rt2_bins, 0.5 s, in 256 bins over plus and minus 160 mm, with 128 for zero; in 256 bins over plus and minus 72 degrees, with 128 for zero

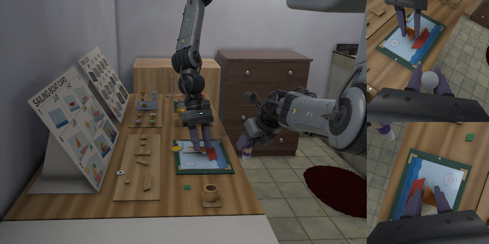R 288 -178 47, -17 34 -92, 89 46 1, 33. L 170 -82 96, 24 -58 -78, -93 -37 0, 29. Base. Camera 423 813 508, -7 -93 -35, -100 6 2

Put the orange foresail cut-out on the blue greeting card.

0 124 132 125 128 128 130 174 128 128 128 128 128 128 213 128 128 128
